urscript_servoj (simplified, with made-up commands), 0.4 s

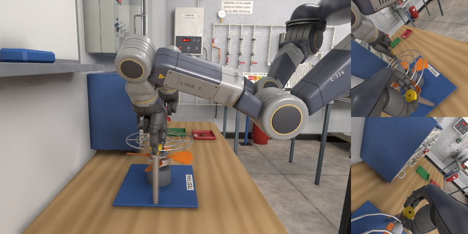R joints -39 57 33 55 -66 -104 84, 576 -111 164, 0 0 -100, 14 -99 0, 20, tips 15 30 124, 24 63 126, 6 66 125, -10 43 56, -22 42 51. L joints -1 56 9 51 31 -111 -91, 572 124 164, 1 0 -100, 14 99 0, 20, tips 17 -29 124, 24 -63 125, 6 -64 125, -10 -43 56, -22 -42 51. Torso joints 535. Base. Camera 521 693 359, 1 -98 -21, -100 -1 2
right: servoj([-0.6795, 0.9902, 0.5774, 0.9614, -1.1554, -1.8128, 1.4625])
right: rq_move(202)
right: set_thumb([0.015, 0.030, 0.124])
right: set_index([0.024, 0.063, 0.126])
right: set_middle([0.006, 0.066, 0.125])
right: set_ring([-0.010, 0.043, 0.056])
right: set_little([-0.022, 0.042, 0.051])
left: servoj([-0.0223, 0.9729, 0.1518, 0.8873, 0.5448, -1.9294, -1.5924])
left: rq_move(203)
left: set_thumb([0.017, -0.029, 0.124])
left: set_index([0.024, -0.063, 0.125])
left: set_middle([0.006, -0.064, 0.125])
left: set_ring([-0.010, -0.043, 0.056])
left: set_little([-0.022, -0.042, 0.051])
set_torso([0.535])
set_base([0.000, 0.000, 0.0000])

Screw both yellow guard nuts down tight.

right: servoj([-0.6130, 1.1213, 0.6353, 0.7224, -1.2041, -1.9244, 1.7956])
right: rq_move(198)
right: set_thumb([0.015, 0.028, 0.124])
right: set_index([0.024, 0.064, 0.126])
right: set_middle([0.006, 0.068, 0.125])
left: servoj([-0.0036, 1.1015, 0.0613, 0.6440, 0.5653, -1.9958, -1.8798])
left: rq_move(200)
left: set_thumb([0.016, -0.027, 0.124])
left: set_index([0.024, -0.064, 0.125])
left: set_middle([0.006, -0.065, 0.126])
left: set_little([-0.021, -0.041, 0.052])
set_base([0.000, 0.000, 0.0002])
